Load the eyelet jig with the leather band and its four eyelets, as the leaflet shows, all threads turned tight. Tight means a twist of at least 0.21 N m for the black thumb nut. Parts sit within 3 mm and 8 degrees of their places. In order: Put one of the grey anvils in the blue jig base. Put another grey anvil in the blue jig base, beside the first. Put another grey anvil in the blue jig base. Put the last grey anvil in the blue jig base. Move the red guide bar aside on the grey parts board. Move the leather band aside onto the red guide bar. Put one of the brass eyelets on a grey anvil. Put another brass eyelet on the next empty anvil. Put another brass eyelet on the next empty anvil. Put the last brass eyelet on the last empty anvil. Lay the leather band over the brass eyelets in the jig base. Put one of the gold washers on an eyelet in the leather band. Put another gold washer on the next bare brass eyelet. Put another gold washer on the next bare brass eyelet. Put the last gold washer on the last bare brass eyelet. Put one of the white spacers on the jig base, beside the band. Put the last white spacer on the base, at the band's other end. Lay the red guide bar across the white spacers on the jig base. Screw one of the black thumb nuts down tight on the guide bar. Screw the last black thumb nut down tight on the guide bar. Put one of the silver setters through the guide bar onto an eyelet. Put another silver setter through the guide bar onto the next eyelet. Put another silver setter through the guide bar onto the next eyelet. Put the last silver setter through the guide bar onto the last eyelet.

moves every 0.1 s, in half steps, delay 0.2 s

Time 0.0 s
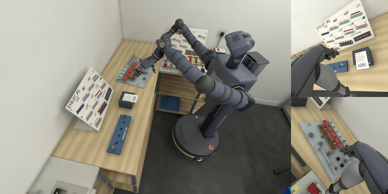C549 R551680562500600500401500483096t515488623i521606624m504606625r487607622l472604602e631686579 L506659441500600500599500517096t515512623i521394624m504394625r487393622l472396602e578628382

hold
R500494500 L500494500
R500482500e500482500 L500482500e500482500
R500464500e500464500 L500464500e500464500
R501452498e500454500 L503452499e500454500
R501448498e497452501 L503448499e502454501
R501448498e497452501 L500448500e501454503
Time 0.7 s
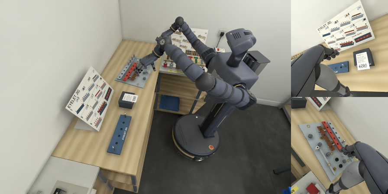C549 R551673562500600500401500483096t515488623i521606624m504606625r487607622l472604602e630679579 L506653441500600500599500517096t515512623i521394624m504394625r487393622l472396602e578622382

R500454500e498456499 L500454500e502454501
R500458500e500458500 L500458500e500456500
R500464500e503460499 L501464498e499460497
R501474498e508470498 L501476498e498468496
hold
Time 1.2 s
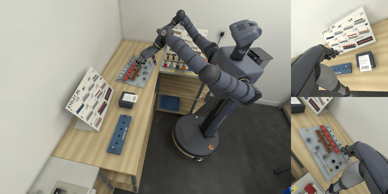C549 R551661562500600500401500483096t515488623i521606624m504606625r487607622l472604602e630667579 L506640442500600500599500517096t515512623i521394624m504394625r487393622l472396602e578610382

hold
hold
hold
hold
B500500503
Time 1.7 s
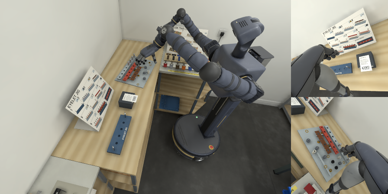C549 R551660562500600500401500483096t515488623i521606624m504606625r487607622l472604602e631666579 L506639441500600500599500517096t515512623i521394624m504394625r487393622l472396602e578608382

L500498500 B500500513
R500500500 B500500529
R498500496 L499500494 B500500546
B500500559
R497498493 B500500566
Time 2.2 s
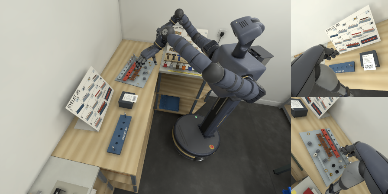C549 R540660551500600500404500473096t515488623i521606624m504606625r487607622l472604602e621666577 L507639427500600500596500527096t515512623i521394624m504394625r487393622l472396602e583608376

L501500496 B500500568
B500500565
B500500557
B500500545
B500500530
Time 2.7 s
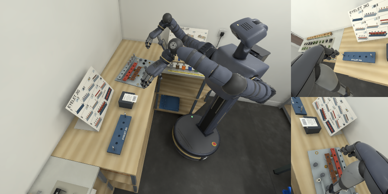C549 R520660523500600500412500453096t515488623i521606624m504606625r487607622l472604602e591665564 L515639394500600500588500547096t515512623i521394624m504394625r487393622l472396602e602608360

R502498504 L501498503 B501500513
R503500507 L500498507 B506500502
B516500498
B528500499
L491506492 B540500499
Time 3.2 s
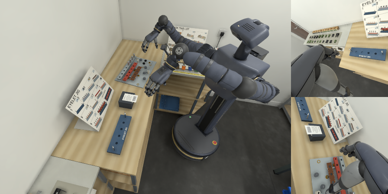C549 R515660515500600500414500449096t515488623i521606624m504606625r487607622l472604602e582666559 L516638386500600500586500551096t515512623i521394624m504394625r487393622l472396602e604608356

B549500500
R494500494 B557500500
B562500500
B566500499
B566500499
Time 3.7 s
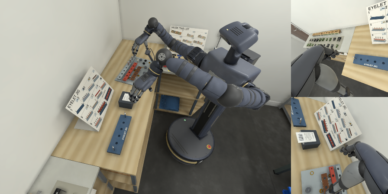C549 R488660499500600500414500449096t515488623i521606624m504606625r487607622l472604602e559666545 L489639370500600500586500551096t515512623i521394624m504394625r487393622l472396602e581608342

B565500500
B561500500
B556500500
B548500500
B538500500
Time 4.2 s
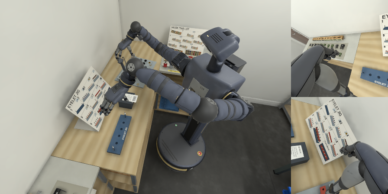C549 R460660482500600500414500449096t515488623i521606624m504606625r487607622l472604602e530666528 L461640352500600500586500551096t515512623i521394624m504394625r487393622l472396602e552608325

B527500500
B515500500
B505500497
B500500485
B499500469
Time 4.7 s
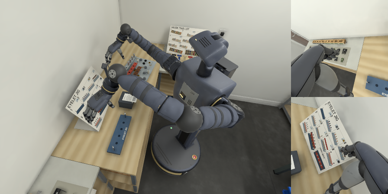C549 R452660477500600500414500449096t515488623i521606624m504606625r487607622l472604602e520666521 L452639348500600500586500551096t515512623i521394624m504394625r487393622l472396602e541608319

R502500504 L499498504 B500500452
B500500441
R499502504 L497500505 B500500433
B500500432
B500500435
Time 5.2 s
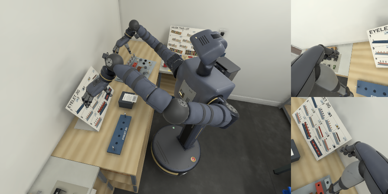C549 R466660501500600500406500465096t515488623i521606624m504606625r487607622l472604602e541666533 L444639374500600500594500535096t515512623i521394624m504394625r487393622l472396602e526608330

B500500444
B500500456
B500500472
R498498496 L499502494
R496498495 L500500493
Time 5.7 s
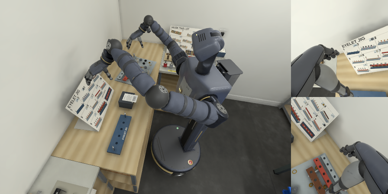C549 R487660524500600500401500483096t515488623i521606624m504606625r487607622l472604602e566666540 L441639404500600500599500517096t515512623i521394624m504394625r487393622l472396602e513608344

hold
R499500497
L502500501
hold
hold
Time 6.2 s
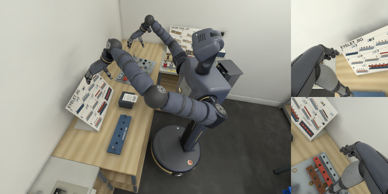C549 R486660523500600500401500483096t515488623i521606624m504606625r487607622l472604602e566666540 L441639403500600500599500517096t515512623i521394624m504394625r487393622l472396602e513608343

hold
hold
hold
Ri501500500r500489501l500498501
Ri502500500m501500500r500458494l502476507
Rm502500500r502436467l506446496
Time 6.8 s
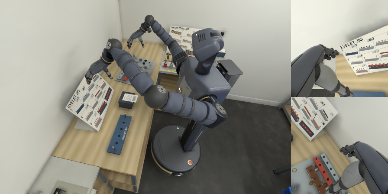C549 R486660523500600500401500483096t515488623i521606624m504606625r487604622l472604603e566666540 L441639403500600500599500517096t515512623i521394624m504394625r487393622l472396602e513608343

Ri502500500m502500500r503448447l507438468
Rr502476456l504462454
Rl502488463
Rl500500484
Rt500501500i500499500m500499500r500501495l501500494
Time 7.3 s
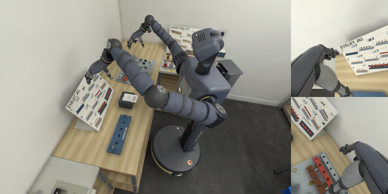C549 R486660523500600500401500483096t515488623i524605624m506606625r490539571l478539565e566666540 L441639403500600500599500517096t515512623i521394624m504394625r487393622l472396602e513608343

R505492496t500509501i500488501m500491500 L508502491
R513480495t500511501i500485501m500488500 L518506476
R531478487500502500500t500515501i500487500m500488500 L531508458
R553486475500504500500t500513500i500489500m500488500 L539510446500498500500
R565514471500508500500t500513500i500488500m500488500 L548514436
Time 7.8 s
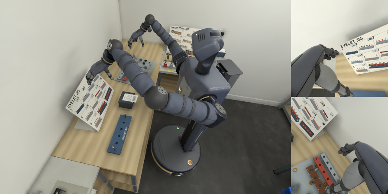C549 R488657523500600500401500483082t515497624i524592625m506597625r490540566l479539559e565666540 L443640400500600500599500517096t515512623i521394624m504394625r487393622l472396602e514608336

R563548475500514500500t500514500i500487500m500488500e553554482 L555518429500496500500
R549580480500518500500t500512500i500494500m500488500e580554474 L561518420501494498500
R533598486500518500500t500504500i500495500m500495500e586554466 L563518417499494497500
R520606492498520499500t500502500i500497500m500495500e578556459 L565520414498494499500
R513610495498520499500t500499500i500499500m500499500e572556454 L565522414500494500500
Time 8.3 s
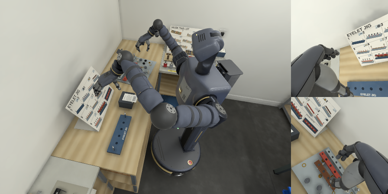C549 R502669517499600500400499495046t515517624i524577625m506579625r490540566l479539559e581679534 L457644381500600500598500520096t515512623i521394624m504394625r487393622l472396602e522608313

R509612497501520498500t500510499i499495500m500494499r500500498l500501499e559560448 L565520414501494498500
R507610497502520501500t500502500i500499500m500498500r500499500l500501500e553558442 L565520414499494497500
R504606498502520501500t501510499i500494499m500494499r500500499l500500499 L564520415499494497500
R506604499500518500500t500497500i500502500m500501500r500500501l500500501 L564522415499494497500
R504594498500514500500i500502500 L565520414498494499500
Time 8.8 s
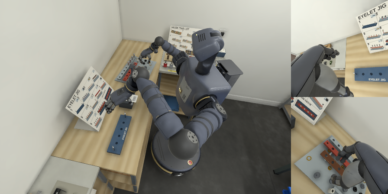C549 R505698516500600500401500513037t515522624i523573625m506574625r490540566l479539559e597694521 L475650358499600500597501526096t515512623i521394624m504394625r487393622l472396602e538613290

R503580499500512500500 L565520414498494499500
R502564501502508501500 L564520415500494500500
R500550500 L564520415501494498500
R500532500 L564520415499494497500e602546453
R500514500 L564520415498494499500
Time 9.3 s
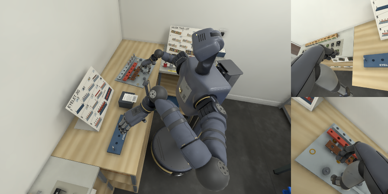C549 R506720515500600500403500524040t515520624i524574625m506574625r490540566l478539560e605700510 L492656335499600500595501531096t515512623i521394624m504394625r487393622l472396602e561625273

L564520415498492499500
L565520414500492500500
L565522414500494500500
L564520415498494499500
L562520419499494497500
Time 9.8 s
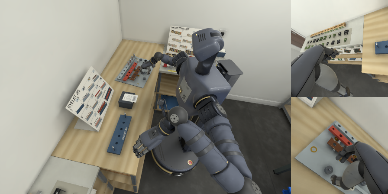C549 R506723515500600500403500524040t515519624i524574625m506574625r490540566l478539560e605701509 L512662310499600501593501538096t515512623i521394624m504394625r487393622l472396602e591642266

L560518422
L552516429500496500500e577560525
L546514439e563552525
L535512451498498499500e544542520
L528510461e537528517
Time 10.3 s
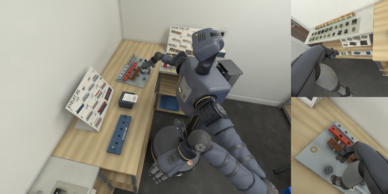C549 R506723515500600501403500524040t515519624i524574625m506574625r490540566l478539560e605701509 L526666292499600501591500541096t515512623i521394624m504394625r487393622l472396602e614658272

L518506476e521518512
Le507508504
L501500498
hold
hold
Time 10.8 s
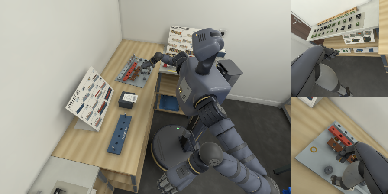C549 R506723515500600501403500524040t515519624i524574625m506574625r490540566l478539560e605701509 L531668284500600500591500542096t515512623i521394624m504394625r487393622l472396602e619663275

R499508502
R498524503
R496538507
R496548507
R497548505
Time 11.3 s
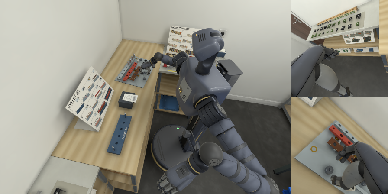C549 R505728516500600500403500524040t515519624i524574625m506574625r490540566l478539560e606702508 L531668284500600500591500542096t515512623i521394624m504394625r487393622l472396602e619663274

R498544503
R499536502
R499526502
R500516500
hold
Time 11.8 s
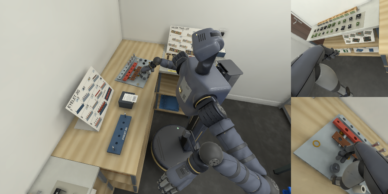C549 R505739517500600500403500524040t515519624i524574625m506574625r490540566l478539560e607704504 L531668284500600500591500542096t515512623i521394624m504394625r487393622l472396602e619662274

hold
Rt500501500
Rt500505500i500495500m500496500
hold
Rm500496500
Rt500503500i500495500m500496500
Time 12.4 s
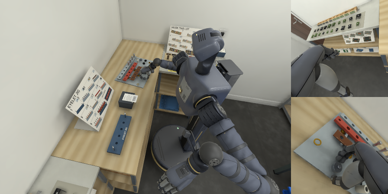C549 R505739517500600501403500524035t515522624i524572625m506573625r490540566l478539560e607704504 L531668284500600500591500542096t515512623i521394624m504394625r487393622l472396602e619662274

Rt500503500m500496500
Ri500495500m500496500
Rt500503500i500495500m500496500
Rt500503500i500495500m500496500
Rt500499500i500501500m500496500
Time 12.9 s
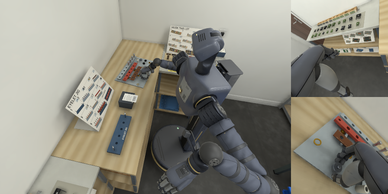C549 R505739517500600501403500524025t515526624i524566625m506566625r490540566l478539560e607704504 L531668284500600500591500542096t515512623i521394624m504394625r487393622l472396602e619662274

Rt500501500i500498500m501500500
Rt501509498i499495499m500498499r500500499l501500499
Rt501516496i499491498m500495498r500500497l501500497
hold
Ri499491497m500493497r500500497
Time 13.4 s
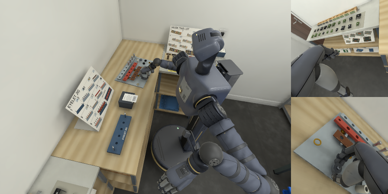C549 R505739517500600501403500524022t515527624i524564626m506564625r490540566l479539559e607704504 L531668284500600500591500542096t515512623i521394624m504394625r487393622l472396602e619662274

Rt502514496r500500497l501500498
Rl501500498
Rt502515496r500500497l500500498
Rm499494498r500500497l500500498
hold
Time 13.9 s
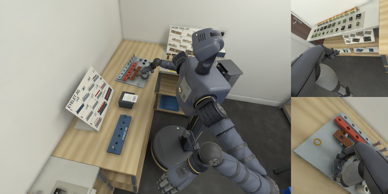C549 R505739517500600501403500524021t515528624i524563625m507564625r490540561l479540555e607704504 L531668284500600500591500542096t515512623i521394624m504394625r487393622l472396602e619662274

R500496500r500501497l500501498
R500492500
R498480499l500501498
R497466498t502516496r500501499
R493450493m500493498l500501499
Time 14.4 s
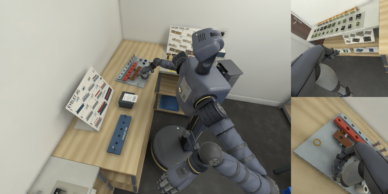C549 R505737517500600501403500524020t515528624i524563625m506564625r490541557l478541552e607704505 L531668284500600500591500542096t515512623i521394624m504394625r487393622l472396602e619663274

R487438487t503517495i498490497r500501499
R474432470t503519495i498489497m500492497r499501499
R459432450498498499500t503520494m500491496r499501499
R445444434498496499500i498489496r499502499
R436458423500494500500
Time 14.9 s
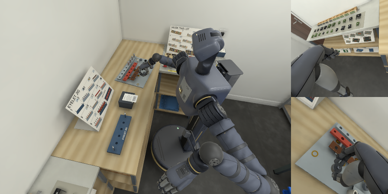C549 R499721510500600500403500524020t516528624i524563626m506563625r490542556l478542551e597703513 L531668284500600500591500542096t515512623i521394624m504394625r487393622l472396602e619662274

R433474414500492500500
R434484408500492500500
R438492405500494500500
R441496405499494502500
R442500403497494501500
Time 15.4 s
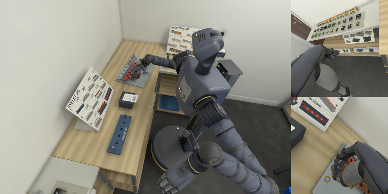C549 R482715487500600501402500518020t516528624i524563625m506563625r489543556l478542551e567701522 L531668284500600500591500542096t515512623i521394624m504394625r487393622l472396602e619662274

R444500400498494499500
R448500398500492500500
R452500396499492502500
R456500393497492501500
R462498392499492502500
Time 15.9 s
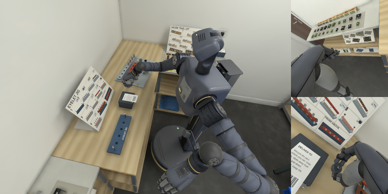C549 R468715461500600501401500512020t516528624i524563625m506563625r489543556l478542551e538705511 L531668284500600500591500542096t515512623i521394624m504394625r487393622l472396602e618662274

R464498392499494502500
R467500391499494502500
R471500389500494500500
R476500390500494500500
R480498390499494502500
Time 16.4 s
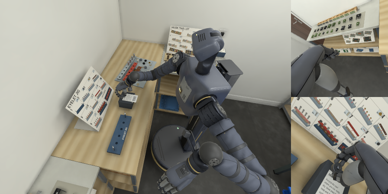C549 R458715428500600501400500506020t516528624i524563625m506563625r489543556l478542551e520710487 L531668284500600500591500542096t515512623i521394624m504394625r487393622l472396602e618662274

R484498388499492502500
R487500387497492501500
R489500387498494499500e463476427
R494500387500494500500e451456443
R498498388499494502500e448444448
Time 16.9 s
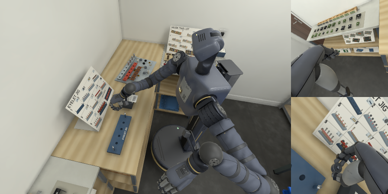C549 R454715398501600501400501499020t516528624i524563625m506563625r489543556l478542551e509707464 L531668284500600500591500542096t515512623i521394624m504394625r487393622l472396602e619662274

R503500389497494501500e462452438
R505504388497494501500e480468422
R509510390500494500500e494476416
R510514396500494500500t501520494m500492497e490464426
R511520409e485456444
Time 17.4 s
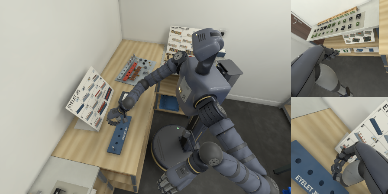C549 R455716371500600501400500494020t516528624i524563625m506563625r489543556l478542551e501696445 L531668284500600500591500542096t515512623i521394624m504394625r487393622l472396602e619663274

R510528427497498501500e486458457
R507534450e491470470
R506536470e496482485
R504526486e496490495
R499512497
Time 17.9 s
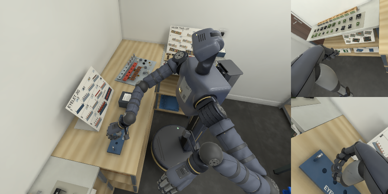C549 R457724353500600501400500492020t515528624i524563625m506563625r489543556l478542551e498686434 L531668284500600500591500542096t515512623i521394624m504394625r487393622l472396602e618663274

R499502502
hold
hold
hold
R499514502e496494502
R496528502e494492506
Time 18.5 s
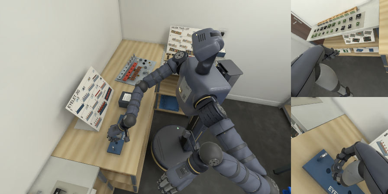C549 R457726352500600500400500492020t515528624i524563625m506563625r489543556l478542551e498686434 L531668284500600500591500542096t515512623i521394624m504394625r487393622l472396602e619663274

R495536504e491490506
R498536503e492490504
R499528502e494490501
R500520500e497494501
R500512500e498496499
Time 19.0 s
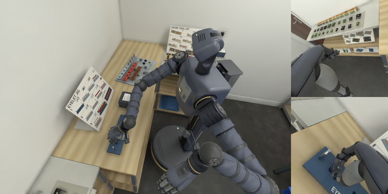C549 R456734353500600500400500492020t515528624i524563625m506563625r489543556l478542551e496684435 L531668284500600500591500542096t515512623i521394624m504394625r487393622l472396602e619662274

hold
hold
hold
R502500501
R502502501e496492499
R502504501e493486500
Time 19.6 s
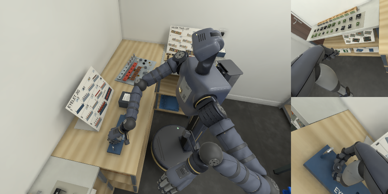C549 R456736353500600500400500492020t515528624i524563625m506563625r489543556l478542551e496683435 L531668284500600500591500542096t515512623i521394624m504394625r487393622l472396602e619662275

R500504500e494488498
R500506500
R500506500
R500506500
R502506501
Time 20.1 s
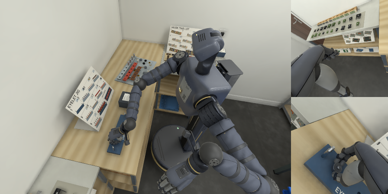C549 R456737353500600500400500492020t515528624i524563625m506563625r489543556l478542551e495681435 L531668284500600500591500542096t515512623i521394624m504394625r487393622l472396602e619662275

R502504501
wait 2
R499502502t501510497i499495498m500496498
Rt499500500i500499500m500499500
Rt500499500i500502500m500502500
Rt500498500i500503500m500503500
Rt500497500i500504500m500504500
R500500500t500493500i500509500m500508500r500499502l500499501
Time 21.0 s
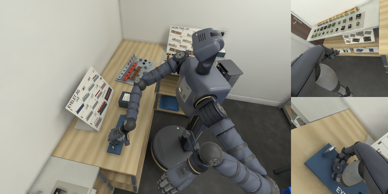C549 R456738353500600500400500492024t515526624i524564625m506565625r489543556l478542551e496682435 L531668284500600500591500542096t515512623i521394624m504394625r487393622l472396602e619662275

Rt500493500m500508500r501496504l500500503
Rt500496500r500499505l500499503
Ri499502500r500499503l501498506
Rr500501505
hold
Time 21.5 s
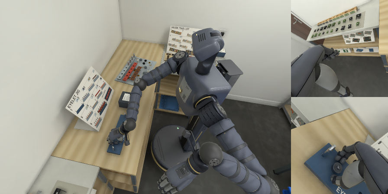C549 R456739353500600500400500492040t515519624i524574625m506574625r490541560l478540555e496682435 L531668284500600500591500542096t515512623i521394624m504394625r487393622l472396602e619662275

Rl500500502
Rr500500502
hold
R500498500r500499501l501500501
R500496500r500499501
R500484500
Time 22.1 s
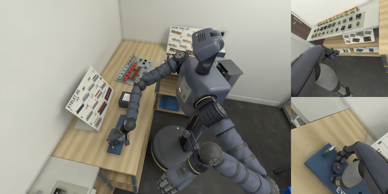C549 R456738353500600500400500492040t515519624i523574625m506574625r490541565l479539559e496682435 L531668284500600500591500542096t515512623i521394624m504394625r487393622l472396602e619662275

R500468500
R500452507
R502440516e481468518
R500438536e473460537
R500442560500502500500e470458559
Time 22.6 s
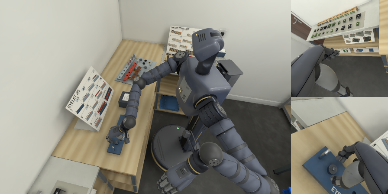C549 R456727355500600500400500492040t515519624i523574625m506574625r490540566l479539560e493678437 L531668284500600500591500542096t515512623i521394624m504394625r487393622l472396602e619662275

R502452586500506500500e472468580
R505466600501508498500e482482591
R507480608501510498500e491494595
R507488608501512498500e500498597
R508496609501512498500e507502597
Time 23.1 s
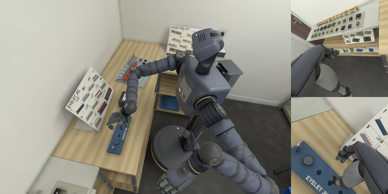C549 R457717379499600500400499499040t515519624i523574625m506574625r490540566l479539560e487671458 L531668284500600500591500542096t515512623i521394624m504394625r487393622l472396602e618663274

R510500610501510498500e513500598
R513502610501510498500e520500600
R516500609500512500500e526498594
R517500608500512500500e532494596
R517500608501512498500e537490595
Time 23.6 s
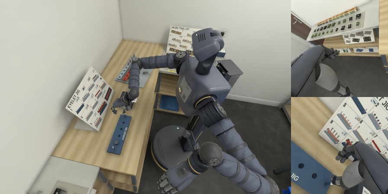C549 R460717406500600500400500508040t515519624i523574625m506574625r490540566l479539560e491671485 L531668284500600500591500542096t515512623i521394624m504394625r487393622l472396602e619663275

R518500609501512498500e544486592
R521500608501510498500
R522500607501510498500
R523500605500510500500
R525500606502512501500
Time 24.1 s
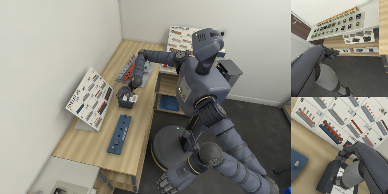C549 R465717435500600500402500518040t515519624i523574625m506574625r490540566l479539560e504667510 L531668284500600500591500542096t515512623i521394624m504394625r487393622l472396602e618663274

R528500606502512501500
R531500605501512498500
R531500605501510498500
R532500603500510500500
R535498603500512500500
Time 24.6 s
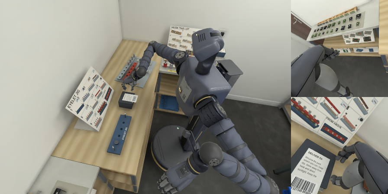C549 R474717466500600500404500529040t515519624i523574625m506574625r490540566l479539560e527660531 L531668284500600500591500542096t515512623i521394624m504394625r487393622l472396602e619663274

R537498602500512500500
R537500602500510500500
R537500602500510500500
R540500602500512500500
R541498600500512500500
